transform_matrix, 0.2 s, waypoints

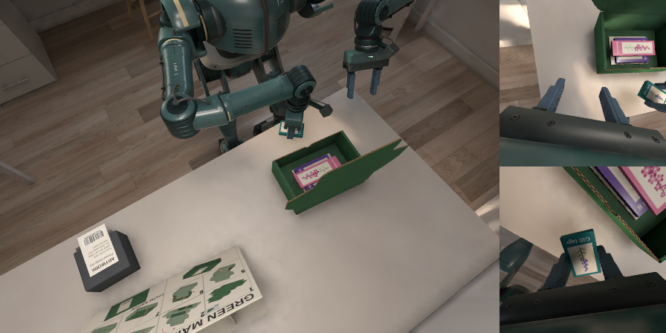R 385 -21 78, 1 0 -100, 82 -58 1, 48. L 411 189 165, 48 -13 -87, -25 -97 0, 60. Base. Camera 772 -330 836, -39 16 -91, 43 90 -2
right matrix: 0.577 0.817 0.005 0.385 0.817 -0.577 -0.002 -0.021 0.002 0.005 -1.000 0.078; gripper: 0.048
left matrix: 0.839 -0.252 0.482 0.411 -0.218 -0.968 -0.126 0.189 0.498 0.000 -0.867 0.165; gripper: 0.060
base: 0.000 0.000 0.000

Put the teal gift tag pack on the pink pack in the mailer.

right matrix: 0.393 0.920 0.002 0.415 0.920 -0.393 -0.002 -0.024 -0.001 0.003 -1.000 0.109; gripper: 0.038
left matrix: 0.839 -0.251 0.482 0.411 -0.218 -0.968 -0.125 0.189 0.498 0.000 -0.867 0.164
